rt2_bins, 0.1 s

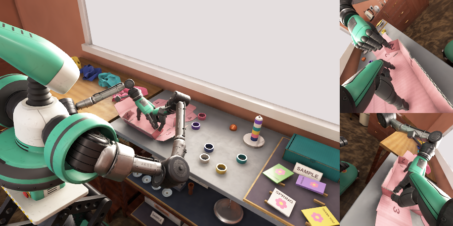R 507 -85 862, -5 1 -100, 4 100 1, 0, tips 17 39 124, 18 52 126, 6 45 63, -10 42 56, -22 42 51. L 546 33 813, 9 -2 -100, 4 100 -2, 73, tips 15 15 122, 15 -103 125, 7 -44 74, -10 -41 66, -22 -39 59. Base. Camera -201 -716 1590, 65 52 -56, 63 -78 0

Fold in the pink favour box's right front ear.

0 131 128 126 129 136 128 255 128 128 128 128 128 128 128 128 128 128 128 128 128 128 128 128 128 128 128 128 128 101 128 128 128 129 128 128 128 128 128 128 128 128 128 128 128 128 128 128
